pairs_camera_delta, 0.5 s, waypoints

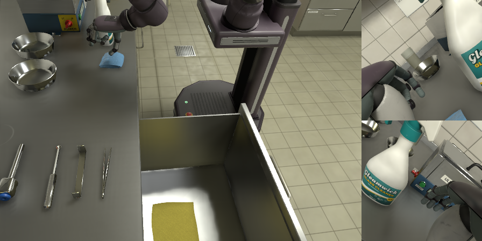R -225 -495 1055, -7 68 73, -99 6 -14, 114, tips 15 -24 137, 21 109 141, 4 109 141, -13 110 136, -28 111 118. L -277 -256 909, -45 58 68, 88 40 24, 34, tips 15 -7 139, 15 -77 141, 6 -35 80, -9 -32 70, -22 -31 63. Camera 1444, 7 -68 -73

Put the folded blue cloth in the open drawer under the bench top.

R: position x=+0 y=+0 z=+0 rotation rx=-0.1 ry=-0.1 rz=+0.0 | L: position x=-4 y=-17 z=+12 rotation rx=-0.1 ry=+2.0 rz=+2.1 grip=-1 thumb thumb_x=+0 thumb_y=-1 thumb_z=+0 index index_x=-1 index_y=-1 index_z=+0 middle middle_x=+0 middle_y=-1 middle_z=-1 ring ring_x=+0 ring_y=+0 ring_z=+0 little little_x=+0 little_y=+0 little_z=+0
